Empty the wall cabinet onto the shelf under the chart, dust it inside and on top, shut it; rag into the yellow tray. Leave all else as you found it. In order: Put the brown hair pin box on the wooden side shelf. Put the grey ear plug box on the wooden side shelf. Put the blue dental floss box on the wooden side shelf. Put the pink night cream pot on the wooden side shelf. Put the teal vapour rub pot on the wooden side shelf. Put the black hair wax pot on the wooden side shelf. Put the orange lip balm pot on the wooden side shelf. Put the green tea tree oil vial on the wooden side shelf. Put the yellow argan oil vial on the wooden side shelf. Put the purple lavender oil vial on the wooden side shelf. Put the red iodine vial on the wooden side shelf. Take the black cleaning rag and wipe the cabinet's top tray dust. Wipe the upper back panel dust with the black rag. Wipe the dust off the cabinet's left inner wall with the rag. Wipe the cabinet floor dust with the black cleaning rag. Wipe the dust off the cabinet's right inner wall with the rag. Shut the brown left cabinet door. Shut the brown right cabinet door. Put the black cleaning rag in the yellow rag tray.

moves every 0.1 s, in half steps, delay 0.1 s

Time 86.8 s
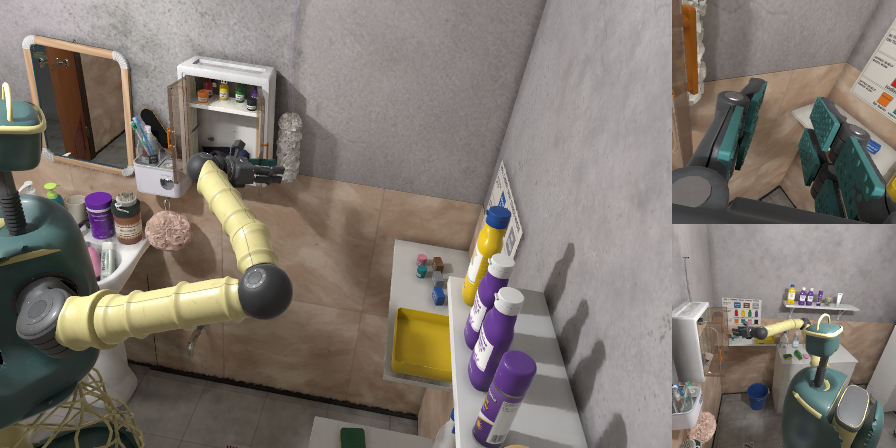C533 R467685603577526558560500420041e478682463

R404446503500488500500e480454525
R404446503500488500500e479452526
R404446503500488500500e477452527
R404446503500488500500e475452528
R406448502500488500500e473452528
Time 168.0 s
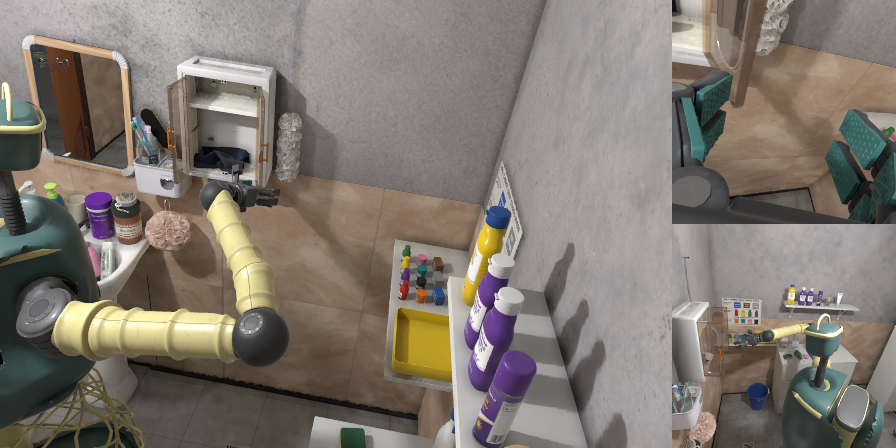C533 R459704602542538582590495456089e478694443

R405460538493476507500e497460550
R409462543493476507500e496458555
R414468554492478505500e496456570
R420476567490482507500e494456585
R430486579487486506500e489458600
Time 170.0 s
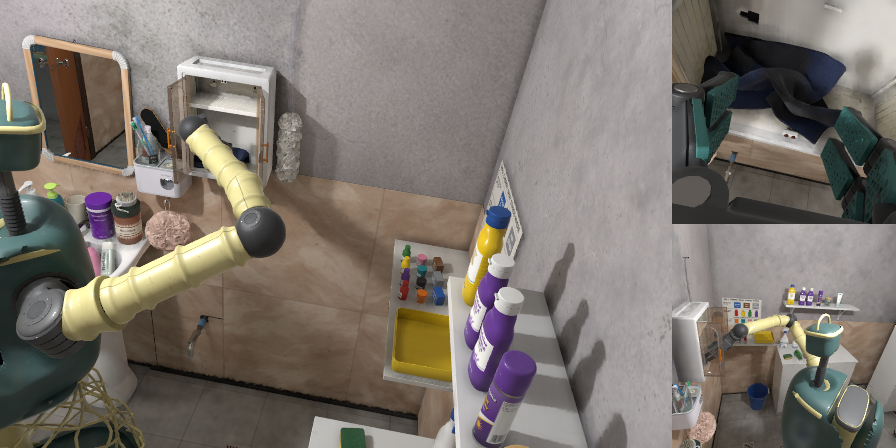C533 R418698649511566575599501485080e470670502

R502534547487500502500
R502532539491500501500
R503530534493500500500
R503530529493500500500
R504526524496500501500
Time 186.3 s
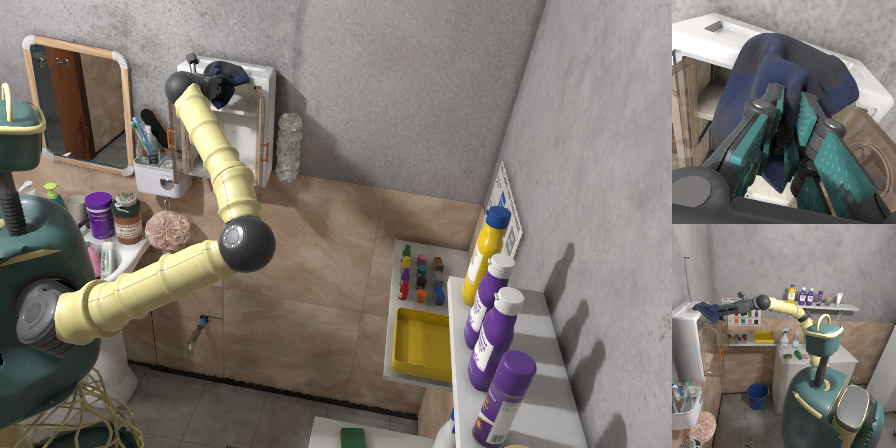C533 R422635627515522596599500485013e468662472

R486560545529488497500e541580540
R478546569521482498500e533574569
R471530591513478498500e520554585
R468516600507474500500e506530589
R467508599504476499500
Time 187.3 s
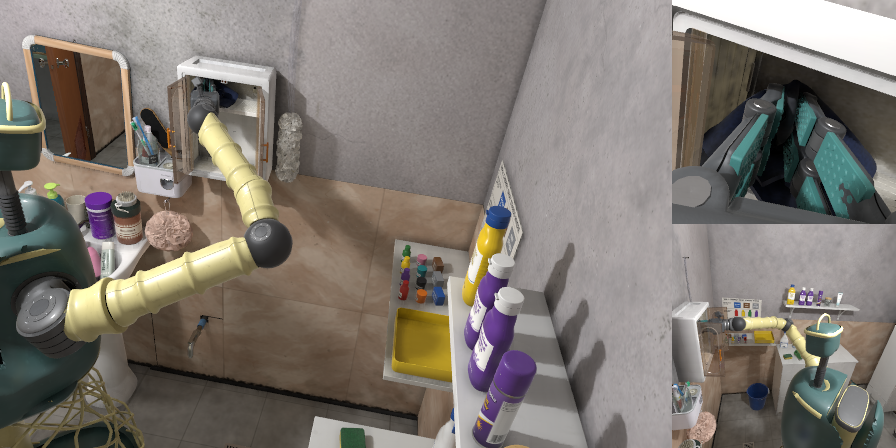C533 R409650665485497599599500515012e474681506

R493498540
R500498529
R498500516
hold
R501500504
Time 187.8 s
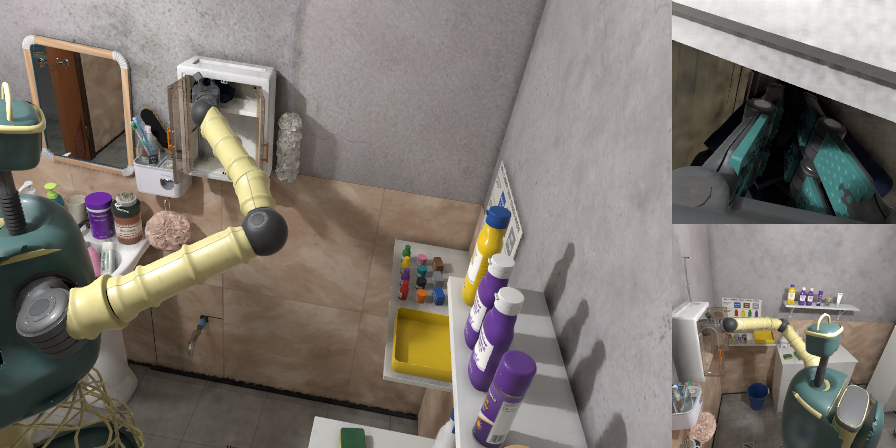C533 R407650675482496598598500518012e472681515

hold
R499498506500498500500
R494492506498496501500
R490486507497492499500
R488490508499492498500
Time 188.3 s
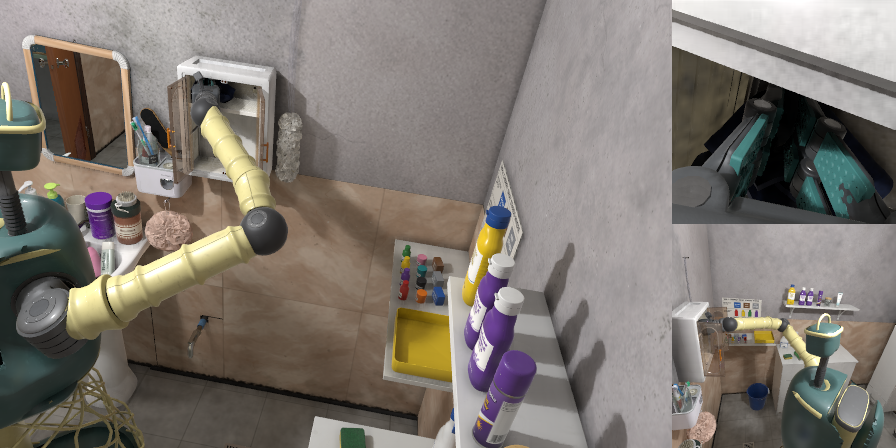C533 R407650675481497598598500519012e471679515

R493500507499496498500
R511508505498502501500
R528510503498510501500
R550506500500522500500
R567502499500530500500
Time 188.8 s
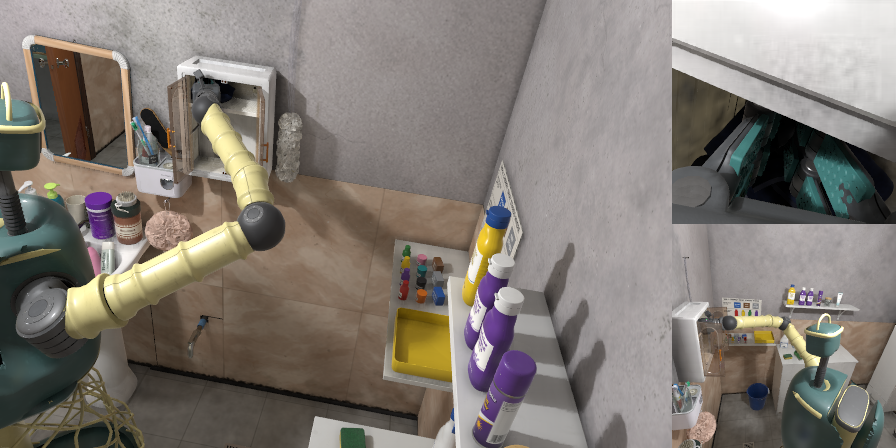C533 R408649675481498598598500519012e470676513

R578502499498536501500
R583500498498540501500
R584500497502540499500
R586502496503540498500
R590504496506542498500
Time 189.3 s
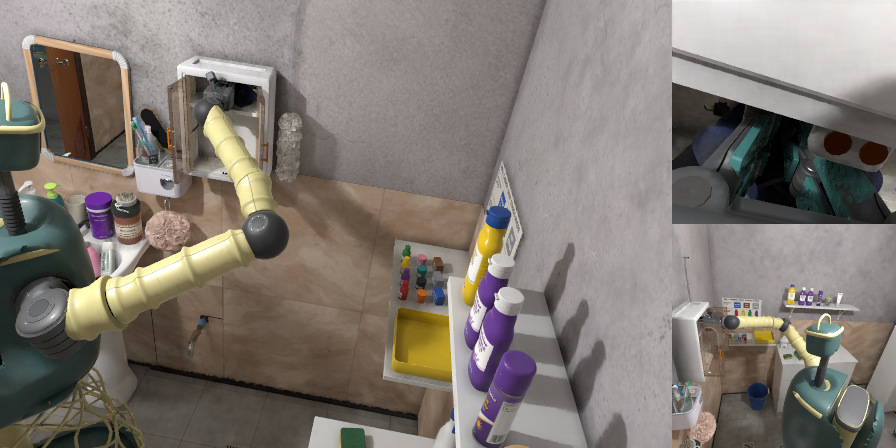C533 R427649672511499599599500489012e473680511

R589504494506540498500
R579504493508536497500
R569502495506532498500
R549494499504524499500
R529488500502516499500
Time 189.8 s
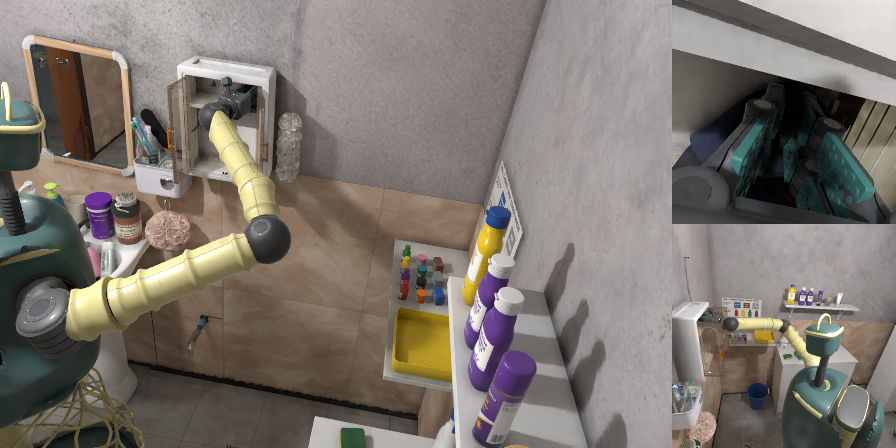C533 R448650668541492591591500458012e474683511

R514498503
R505512504
R493516507500496500500
R476514511497488502500e504514502
R449508514494478502500
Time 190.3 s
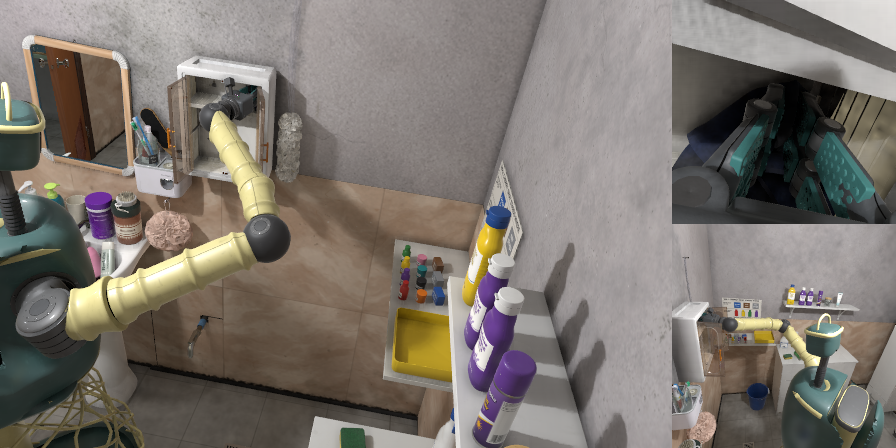C533 R450650668545491589589500454012e474683512

R428504518492470503500
R418500521491466501500
R413502521491462501500
R415504520494460502500
R417502519498460501500
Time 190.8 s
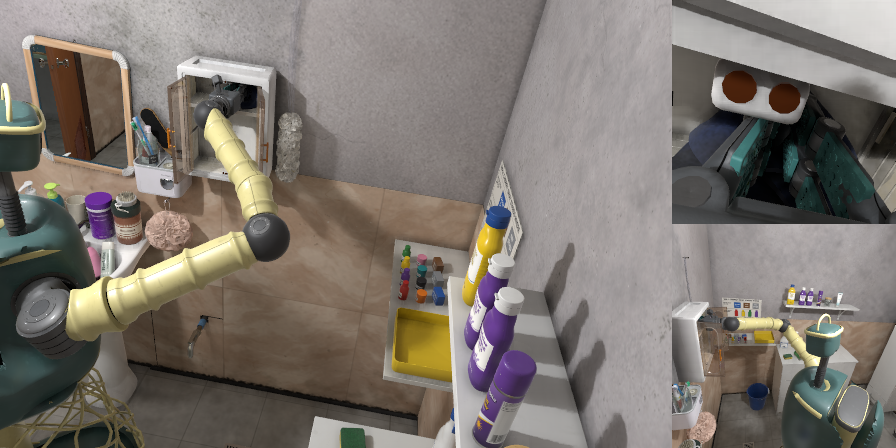C533 R432651671522498598598500478011e473682512

R417502519500460500500
R418502518500460500500
R426502515500464500500
R438500515501468502500
R459490510501478502500
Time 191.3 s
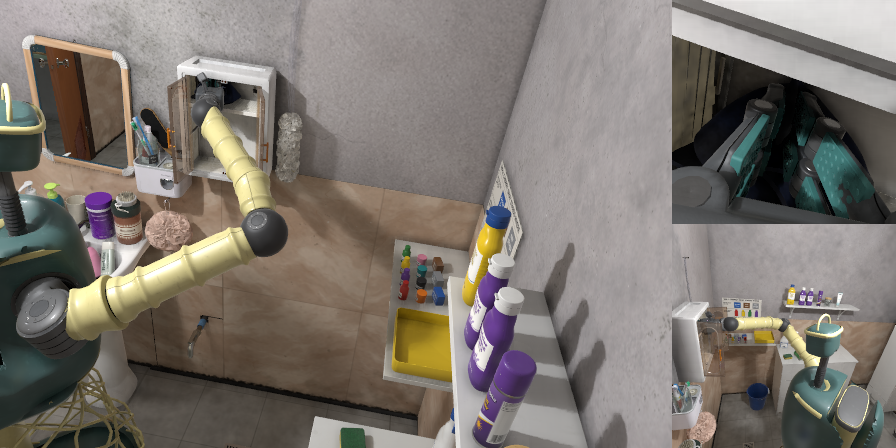C533 R411651674488499599599500512011e471679513

R481484508
R506486506500502500500
R528494503500512500500
R555502500500524500500
R575506498500532500500
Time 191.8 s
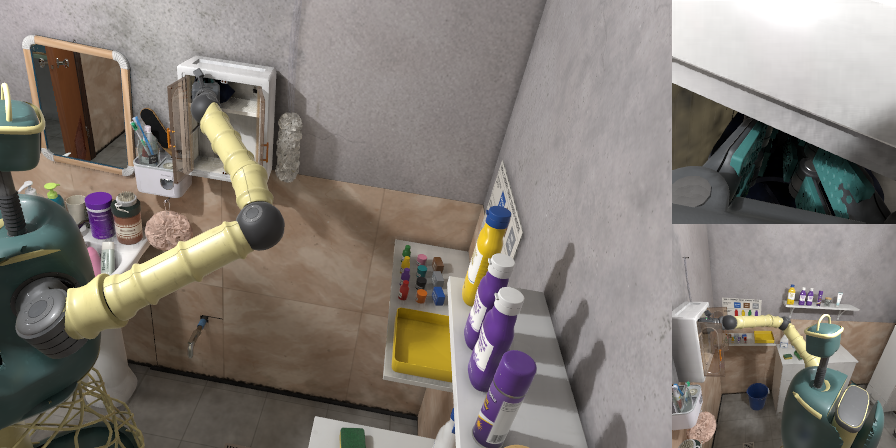C533 R408648675483499599599500517011e470676513

R582506497500536500500
R582506497500538500500
R584506497502540499500
R588504495503542498500
R589504494506542498500
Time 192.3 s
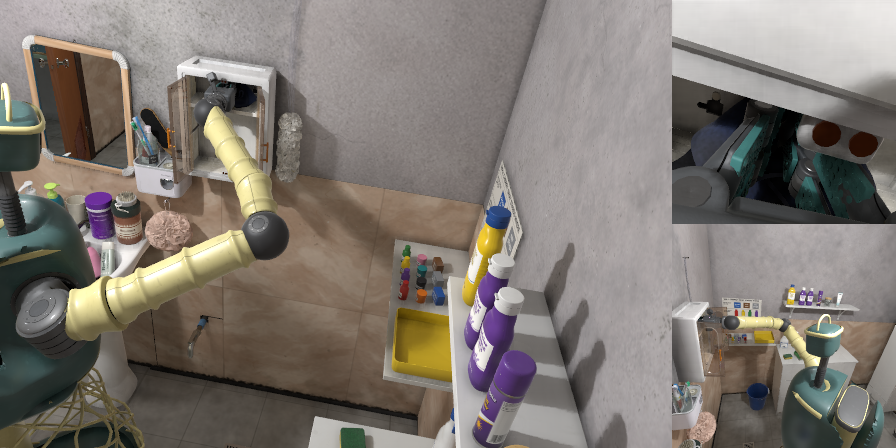C533 R429650672514498599599500486011e473681511

R585502492506538498500
R577502493506534498500
R565500493506530498500
R544496498504520499500
R522492500502512499500
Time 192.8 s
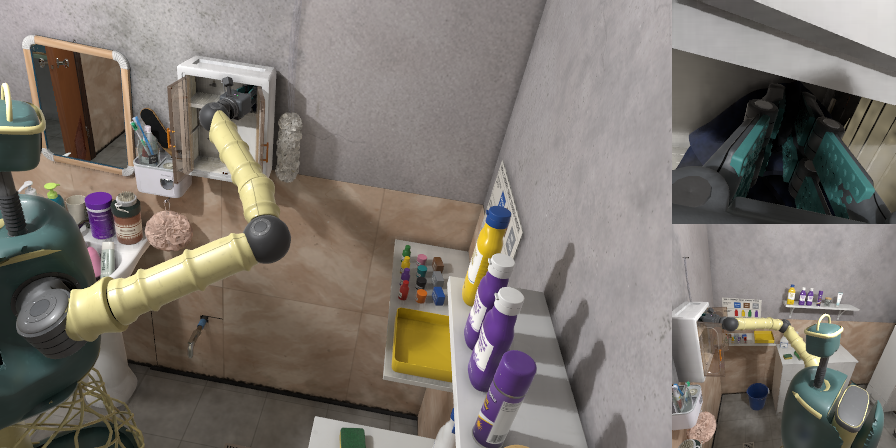C533 R449650668543492590590500457010e474683511

R510500501
R507510503
R507512503
hold
R507504503500502500500
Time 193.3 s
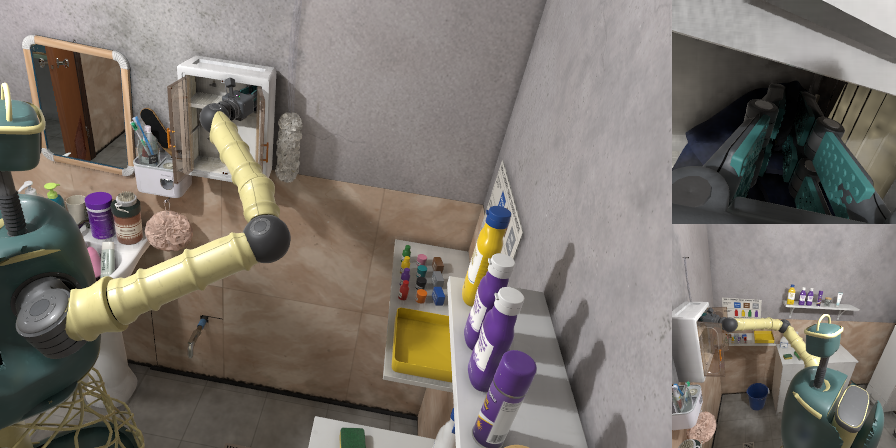C533 R451650668547491588588500453010e474683512

hold
hold
R501506494495504503500
R495508484492504505500
R486510471484506508500
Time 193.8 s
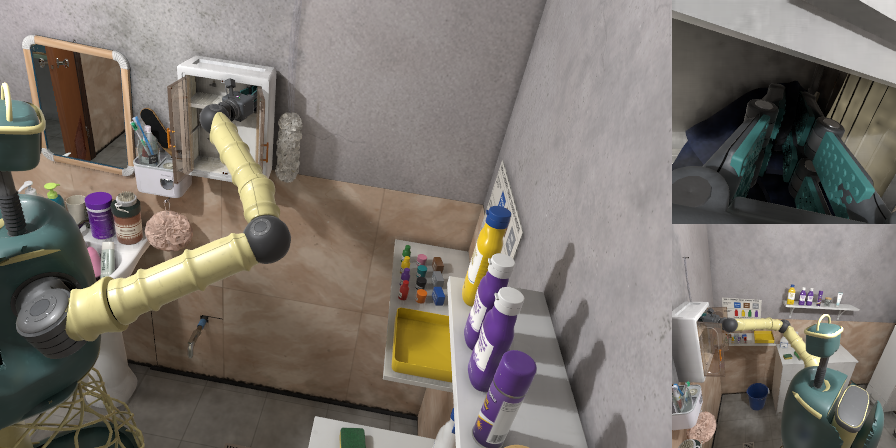C533 R451651667547492588588500453010e474683511

R476512460481504510500e494470480
R462510468484496508500e497480481
R454508485487484506500e499490484
R445506500491474504500
R435506507494466502500
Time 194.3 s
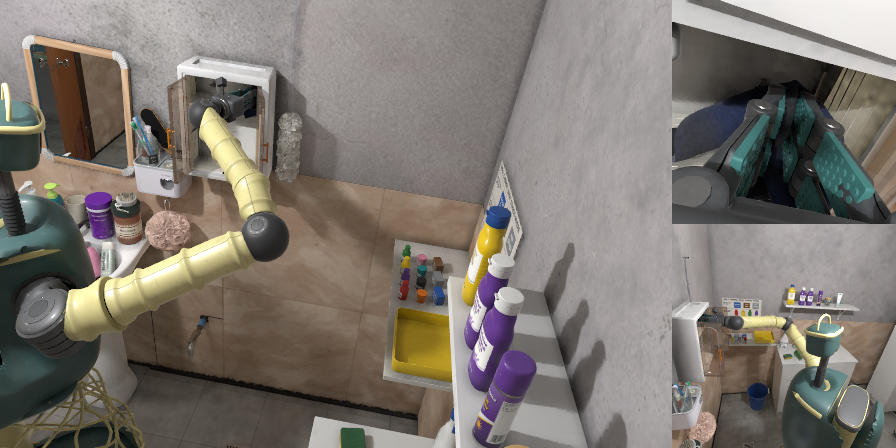C533 R443653660544506589590500456011e473678506

R431506507496462501500
R429504508497460502500
R428504511499458503500
R428506511499458503500
R430506510500460500500
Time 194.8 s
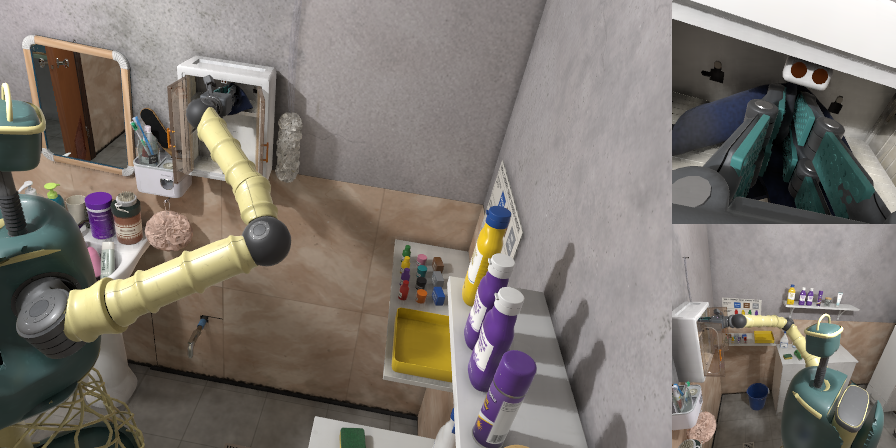C533 R426652662513509599599500487010e474680504

R433506511503462501500
R443506508503468501500e504512509
R461504502503478501500
R483498485506490501500
R504492466508500504500
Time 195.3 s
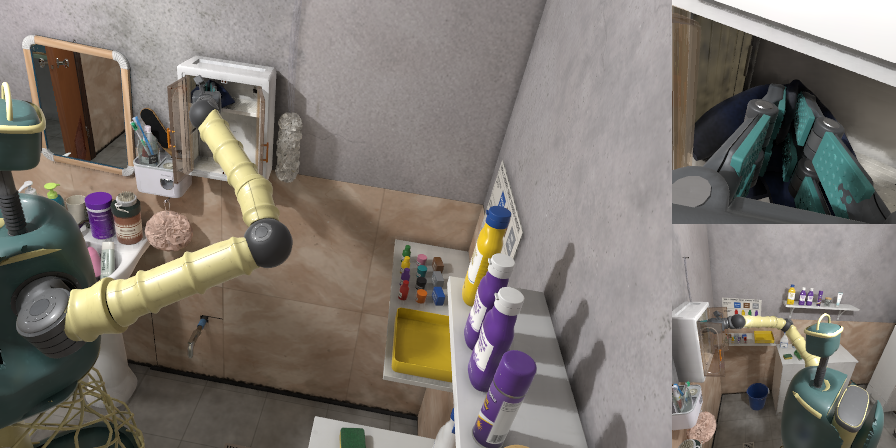C533 R411653663485506599599500515010e475682505

R519490449507506514500
R528490444505508526500
R525492447500508533500
R520494454498506537500
R514498460496506538500
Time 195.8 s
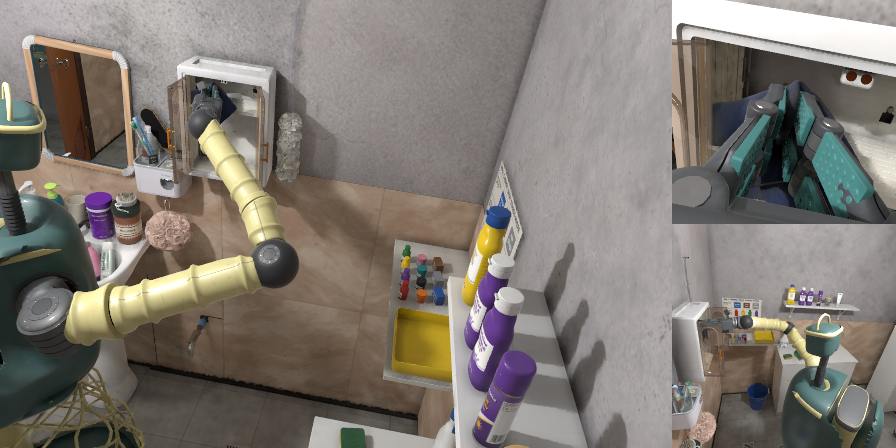C533 R415650650490500599598516510010e480692497

R515498464496504538500
R511498473495502537500
R508498483495502537500
R503500491496500534500
R499500496496500531500e504528514
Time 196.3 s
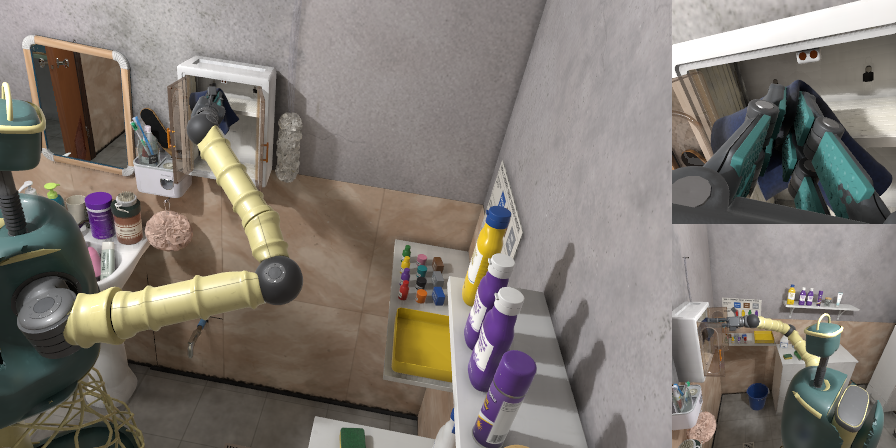C533 R419650642493500600587549506010e483699493

R499500498497500528500
R498500501499498527500
R497500502498498530500
R498500501497498535500
R498500501495498537500
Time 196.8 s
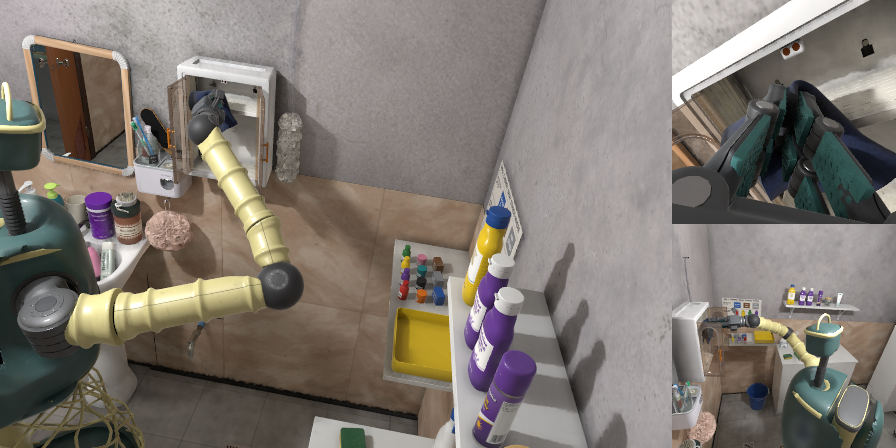C533 R419650641492501600569572505009e484706497

R498500501496498538500
R497498499496498538500
R498500501495498537500
R498500501497498535500
R498500501498498533500
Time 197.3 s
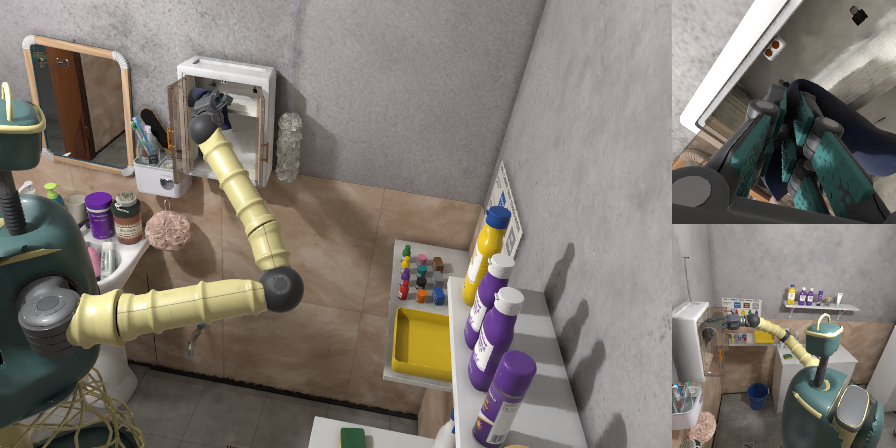C533 R418650641490501599540591503009e484713501

R498500501498498530495
R498500501497498528500e499504503
R497500507496498531500e499492498
R495500518496496531500
R491502549497492524500
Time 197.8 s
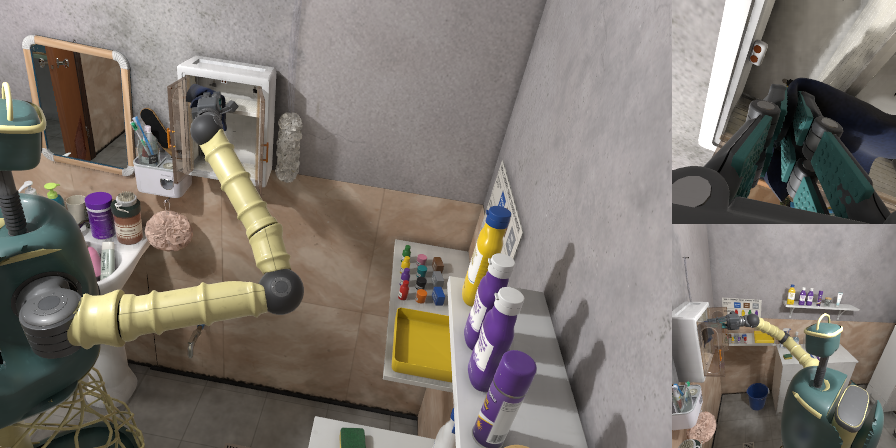C533 R418650641488500599512599501008e484716503

R489502579498490516500
R486504591499488506500
R482506589497488499500
R475512574488488496500
R465520559478488495500
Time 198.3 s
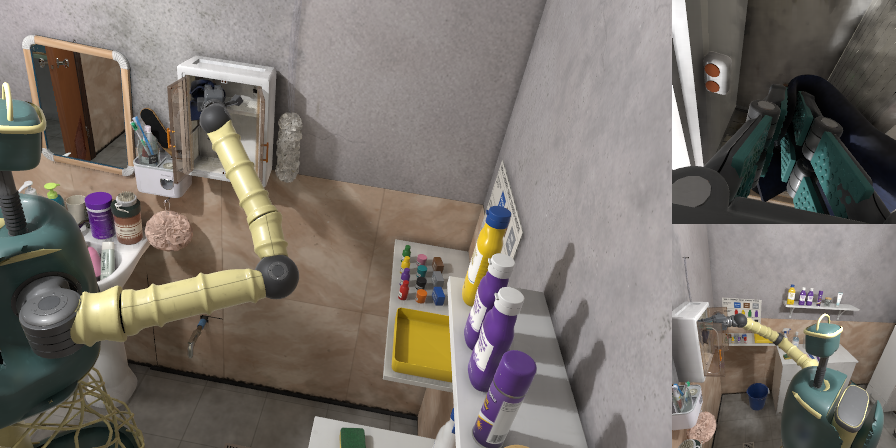C533 R415651661478501597500600499008e480716519

R463520541478490495500
R467514526485494495500
R474508512491496497500
R477504505
R483504504
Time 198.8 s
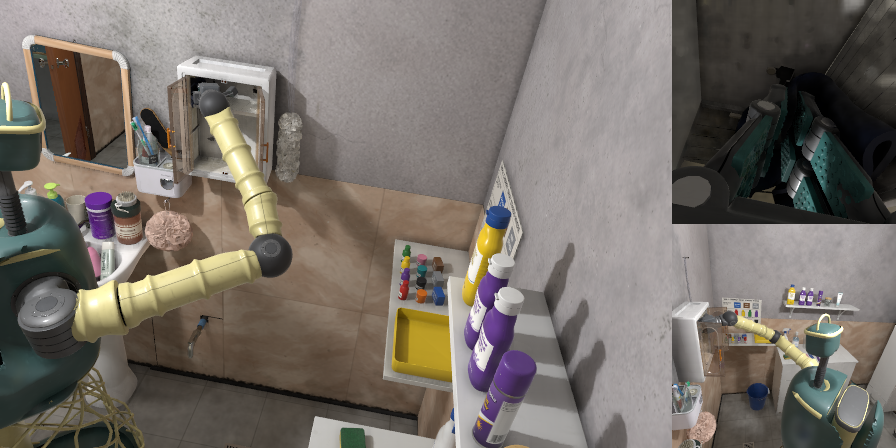C533 R407655671470516594504599484008e475707528

hold
hold
hold
R495502496499496498500
R495502489499490498500
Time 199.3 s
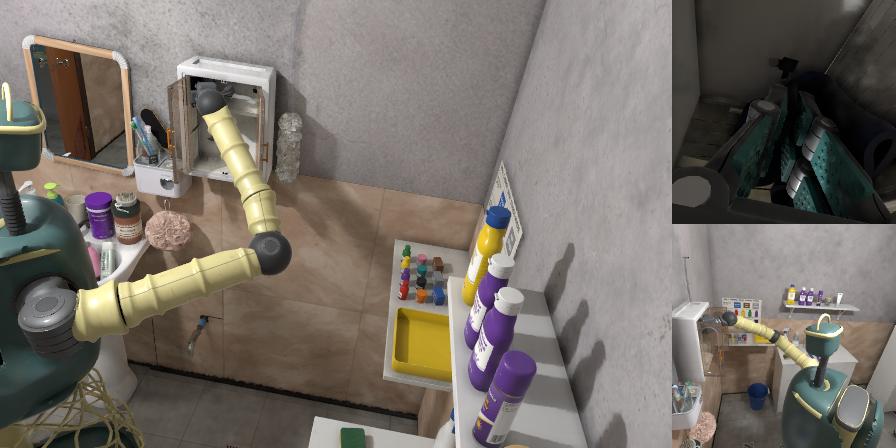C533 R405655672470516594504599484008e475707529

R494502480500486500500
R493502478500484500500
hold
R496504501499498498500
R497504514499508498500
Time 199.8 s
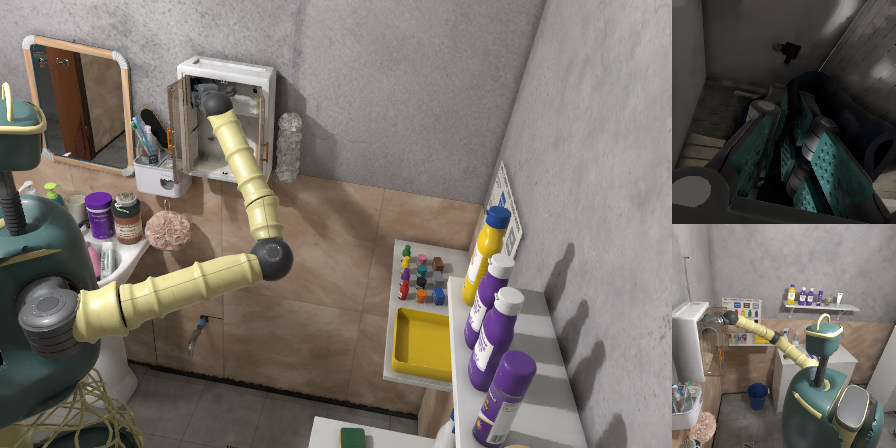C533 R404655668461516591506599485008e476710527

R499502520497514499500
hold
R496504505499500498500
R498504489500490500500
R496502479502484499500
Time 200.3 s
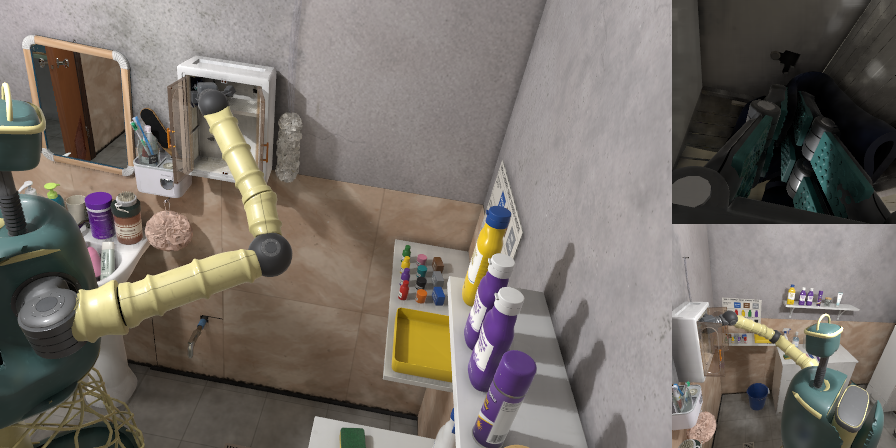C533 R405655670466517593505599484008e475707528

R495496482506484501500
R495490489511490505500
R495482496521496510500
R496472498529498515500e502556511
R496468498533498514500
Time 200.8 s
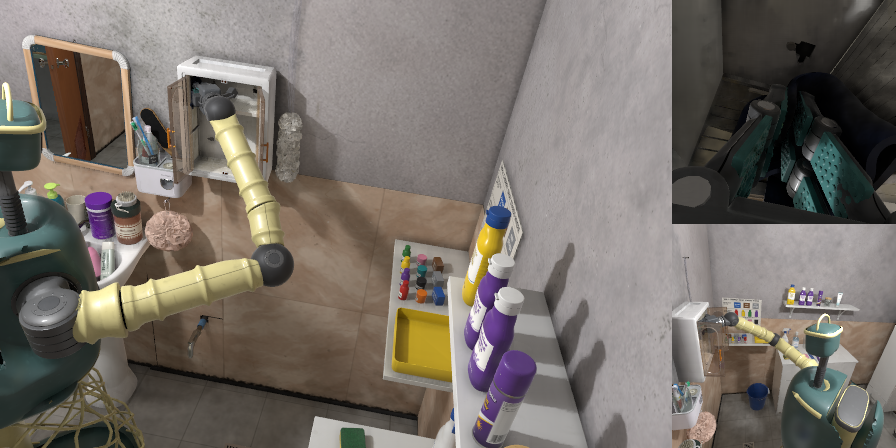C533 R404652667458504590501600496008e477715527

R498470501534500516500
R498472501529500515500
R497478502524502511500
R498488511514510507500
R500494519508516504500
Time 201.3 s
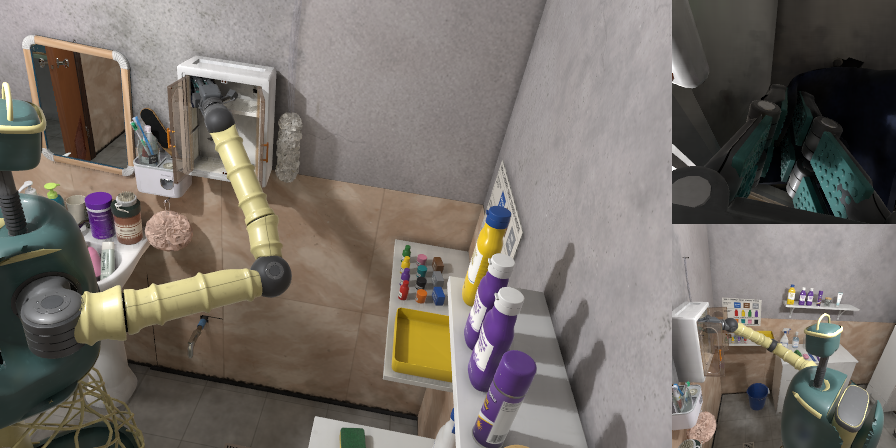C533 R404645667460478589491597520008e476728532

R502496521504516502500
R500498514503512501500
R497498499500500500500
R496498486500490500500
R497498481503486501500
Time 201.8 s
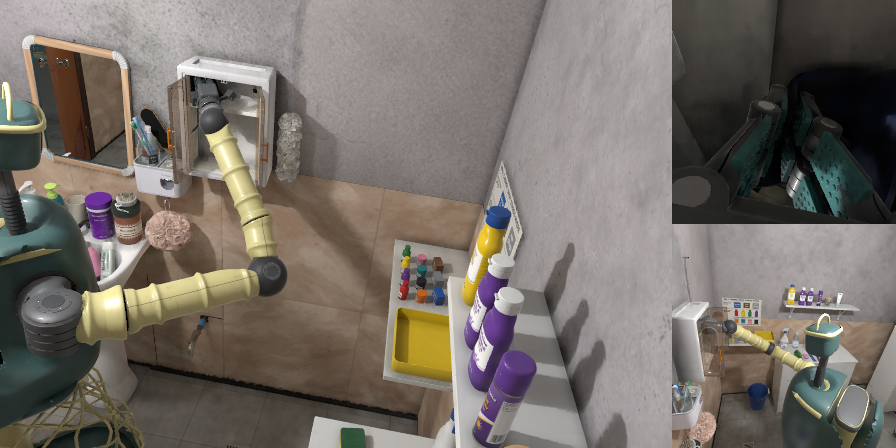C533 R404645670466476591491597522008e473733537

R497498485503488501500
R498498501500500500500
R499498513500510500500
R499500520498516501500
R500504522494516499500e489502524
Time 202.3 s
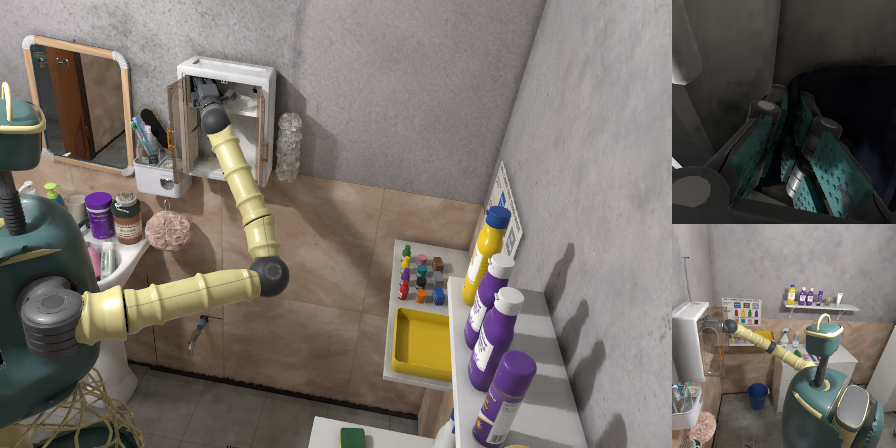C533 R404645669465476591491597522008e474731535

R500510514488510496500
R501518504478504493500
R500526500472502490500
R498530501466500489500
R497530502466500489500e502432482
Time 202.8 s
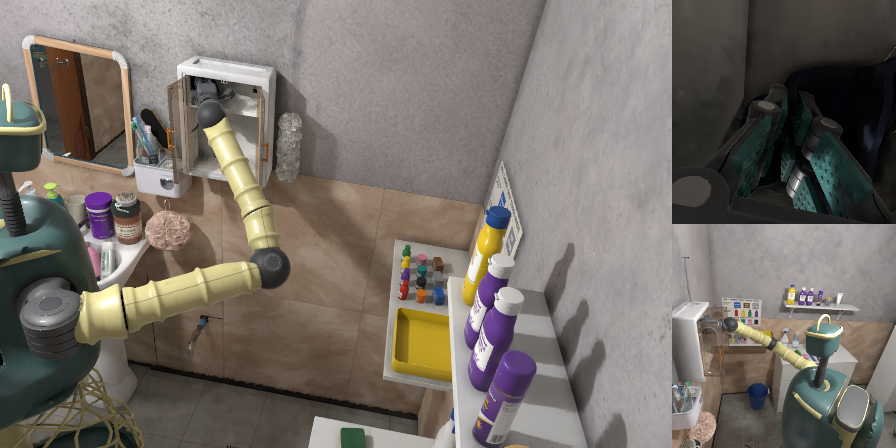C533 R405650672470494595498600505008e474723534

R498526501469500489500e497446492
R498520501476500492500
R497512499484500494500
R498508501
hold
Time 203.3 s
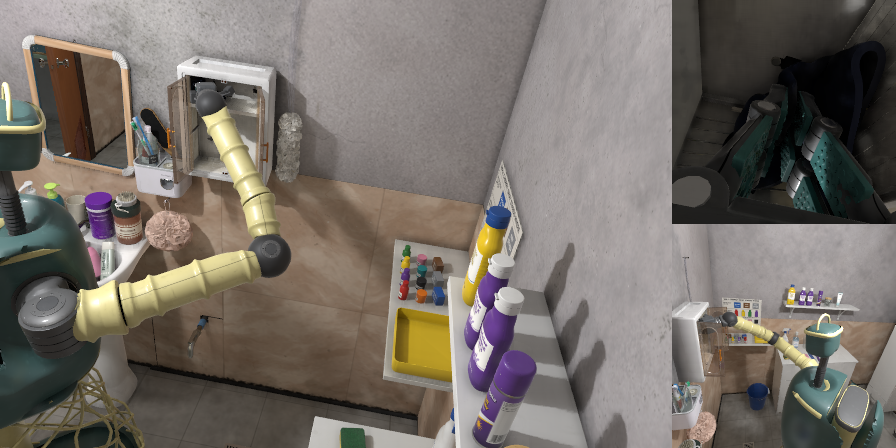C533 R405654672471516594504599485007e474710531

R498504501
R498504501497500499500
hold
hold
R498504497499494498500
R496504491499490498500
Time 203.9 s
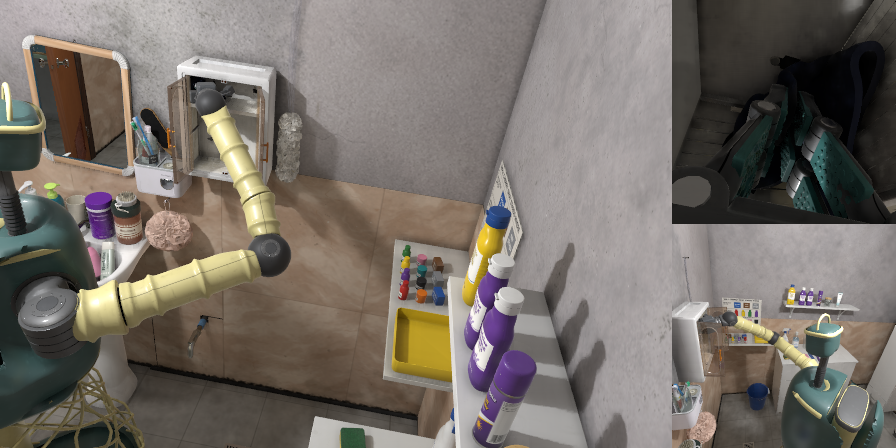C533 R405655672471516594504599484007e474710531

R495504482498486501500
R493502478498482501500
R494502487499488498500
R497504502499500498500
R498504516499510498500
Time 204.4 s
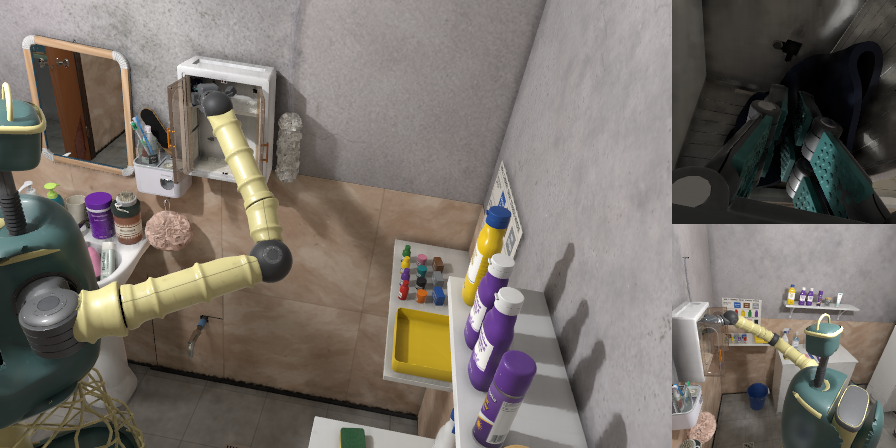C533 R404655668461516591506599485007e475713530

R500504522499514498500
hold
R499504506
R497504492500492500500
R495502482500482500500
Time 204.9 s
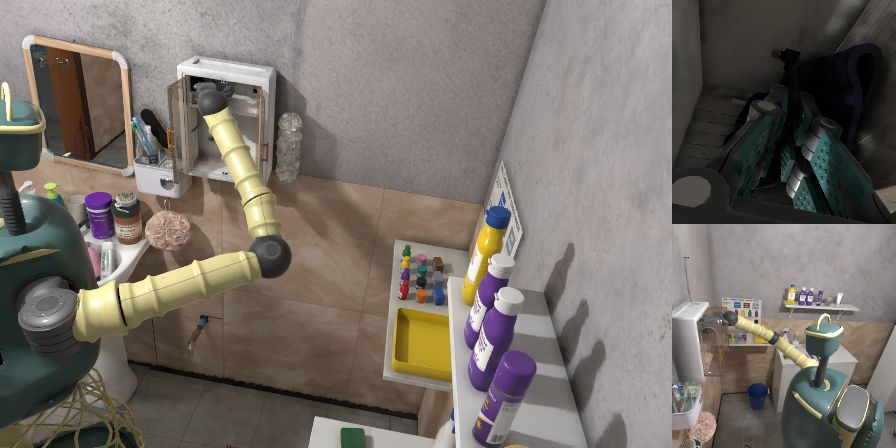C533 R404655670467516593505599485007e475710530

R496496483504484502500
R495490489511490505500
R495482496520496508500
R497474499528498513500
R497468499533498517500
